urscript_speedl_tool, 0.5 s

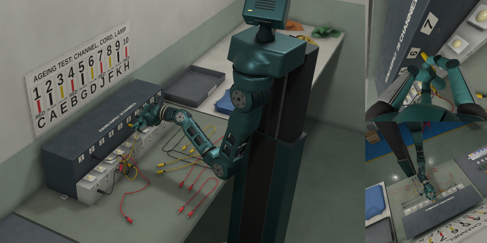R -173 1071 1659, -69 65 32, 58 76 -28, 15, tips 0 29 104, 9 5 150, -7 4 150. Base. Camera 2009, 1 53 84, 100 -3 0

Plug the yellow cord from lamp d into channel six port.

speedl(in_tool([-0.001, 0.007, -0.008, 0.00, 0.00, 0.00]), a=5)
rq_move(255)
set_thumb([0.000, 0.000, 0.002])
set_index([0.000, 0.000, 0.000])
set_middle([0.000, 0.000, 0.000])
set_base([0.000, 0.000, 0.000])
